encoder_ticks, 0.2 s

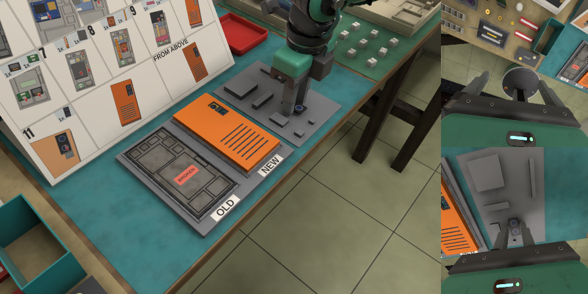R joints 90 77 -99 128 -96 83 -114, 425 -359 22, -1 0 -100, -24 -97 0, 27. L joints 103 45 -80 113 -74 103 -109, 499 183 234, 0 0 -100, 0 -100 0, 110. Torso joints 528. Camera 306 128 467, 31 -56 -77, -87 -49 1
3069,2919,920,3505,959,2991,750,27,3217,2555,1132,3334,1204,3222,809,110,528

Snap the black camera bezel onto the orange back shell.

3069,2919,920,3505,960,2991,751,24,3217,2555,1132,3334,1204,3222,809,110,528
